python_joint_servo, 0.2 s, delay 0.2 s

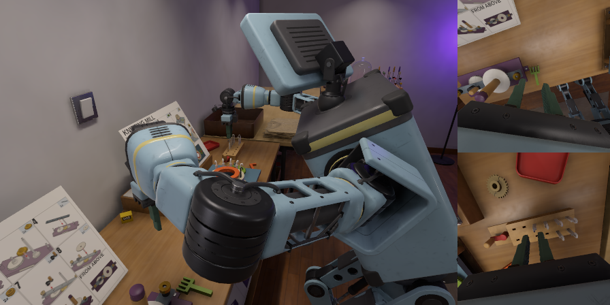R joints 119 57 -87 61 -91 91 4, 588 -522 110, 0 0 -100, 0 -100 0, 18. L joints 149 57 -110 107 -73 91 17, 484 309 211, -1 -1 -100, -49 -87 1, 34. Torso joints 364. Base. Camera 168 761 620, 29 -86 -41, -95 -30 -4
right.servo_j([2.079, 0.987, -1.527, 1.057, -1.593, 1.595, 0.068])
right.gripper.move(0.018)
left.servo_j([2.609, 0.996, -1.915, 1.863, -1.275, 1.584, 0.305])
left.gripper.move(0.034)
torso.move(0.364)
base.move(0.000, 0.000, 0.000)

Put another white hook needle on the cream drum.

right.servo_j([2.076, 0.984, -1.527, 1.040, -1.597, 1.590, 0.048])
